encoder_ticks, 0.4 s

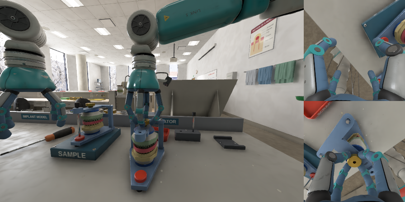R joints 111 29 -90 89 -68 76 89, 431 -4 129, 0 1 -100, -98 19 1, 25, tips 0 -19 123, 20 0 123, 0 19 123, -19 0 124. L joints 109 71 -101 114 -71 73 60, 425 257 128, 0 -1 -100, 100 3 0, 96, tips 0 55 123, 54 0 123, 0 -54 123, -55 0 123. Torso joints 392. Base. Camera 169 -6 207, 99 -7 -11, -7 -100 0
3307,2382,1021,3063,1271,2916,3060,25,0,-19,123,20,0,123,0,19,123,-19,0,124,3292,2856,894,3341,1241,2878,2727,96,0,55,123,54,0,123,0,-54,123,-55,0,123,392,0,0,2048

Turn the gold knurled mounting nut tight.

3369,2375,936,3059,1343,2856,3651,10,0,-14,122,14,0,121,-1,12,121,-12,0,120,3293,2855,894,3341,1242,2879,2727,96,0,55,123,55,0,123,0,-55,123,-56,0,123,392,0,0,2048
